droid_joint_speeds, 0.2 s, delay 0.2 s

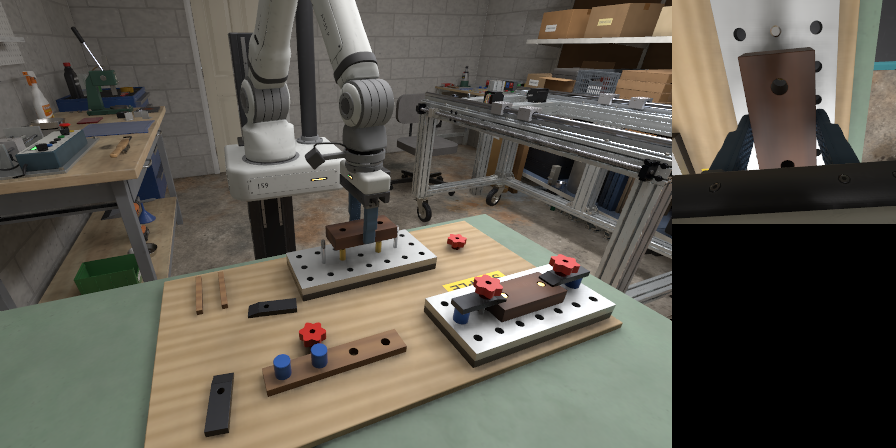R joints -12 30 115 0 35 100, 528 101 98, 0 0 -100, -100 -5 0, 53. Torso joints 577. Base. Camera 1048 -112 404, -84 26 -47, 30 95 -1

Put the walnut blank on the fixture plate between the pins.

[0.00, 0.00, 0.01, 0.00, -0.01, 0.03, 0.61, 0.000, 0.000, 0.000, 0.00]
